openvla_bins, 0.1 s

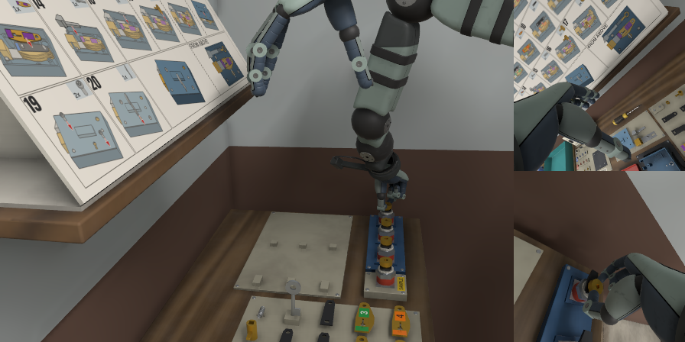R 286 81 1091, 6 94 34, 62 -30 73, 9, tips 15 24 90, 15 54 91, 5 38 53, -9 36 47. L 53 -86 477, 6 94 34, 99 -3 -10, 81, tips 13 10 103, 18 -89 104, 3 -89 105, -11 -90 102. Base. Camera 1320, -6 -94 -34

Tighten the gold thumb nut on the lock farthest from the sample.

128 127 128 128 135 132 0 127 125 129 127 130 129 128 128 128 128 128 128 128 128 128 128 128 128 255 128 128 128 128 128 128 128 128 128 128 128 128 128 128 128
